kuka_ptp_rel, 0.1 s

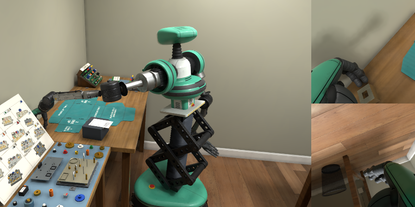R joints -22 8 0 49 0 -79 40, -200 -287 452, -95 32 -1, -20 -63 -75, 96, tips 15 -12 123, 21 106 124, 4 106 125, -13 107 122, -28 104 102. L joints 82 78 -87 57 99 -40 -9, 536 656 826, -1 0 -100, -96 -26 1, 46, tips 15 -16 124, 24 -77 125, 7 -77 126, -10 -40 66, -21 -39 60. Torso joints 209. Base. Camera -629 1329 1546, 48 -78 -41, -83 -55 7

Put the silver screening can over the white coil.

L: PTP_REL {A1 -0.01, A2 -0.06, A3 0.01, A4 -0.08, A5 0.02, A6 -0.01, A7 -0.03}
L: GRIP(41.6)
L: SET_thumb({thumb_x -0.1, thumb_y -3.0, thumb_z 0.4})
L: SET_index({index_x 0.0, index_y 3.1, index_z 0.0})
L: SET_middle({middle_x 0.0, middle_y 3.2, middle_z 0.0})
